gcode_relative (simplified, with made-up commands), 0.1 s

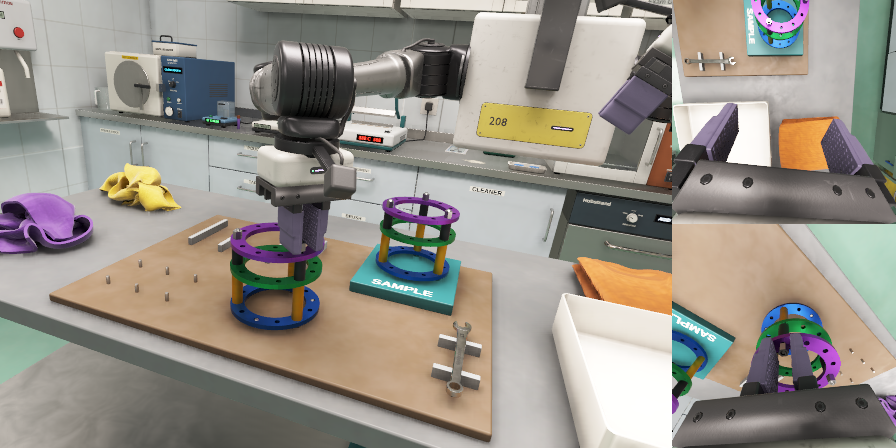R 636 -265 132, 0 0 -100, 79 -62 0, 17. L 435 64 295, -7 -45 -89, -98 19 -1, 94. Camera 1055 -87 317, -89 -29 -34, -34 94 8

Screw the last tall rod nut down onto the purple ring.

T1 G91 G1 X0.0 Y0.0 Z0.0 A0.0 B0.0 C11.5 S17.2
